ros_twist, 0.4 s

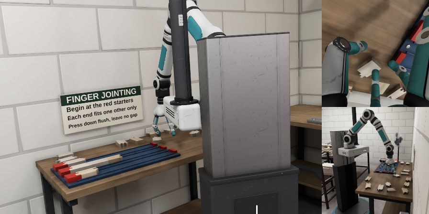R 520 156 66, -1 1 -100, 14 99 1, 60, tips 0 -38 147, 113 -37 129, 22 31 147, -22 31 147, -111 -36 131. Base. Camera -995 413 439, 98 -16 -15, -17 -98 -7

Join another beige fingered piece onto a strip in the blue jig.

twist: {linear: {x: 0.177, y: -0.234, z: -0.001}, angular: {x: -0.01, y: 0.00, z: 0.85}}
gripper: {position: 0.060}
thumb: {thumb_x: 0.000, thumb_y: 0.000, thumb_z: 0.000}
index: {index_x: 0.000, index_y: 0.000, index_z: 0.000}
middle: {middle_x: 0.000, middle_y: 0.000, middle_z: 0.000}
ring: {ring_x: 0.000, ring_y: 0.000, ring_z: 0.000}
little: {little_x: 0.000, little_y: 0.000, little_z: 0.000}
cmd_vel: {linear: {x: 0.000, y: 0.000}, angular: {z: 0.000}}
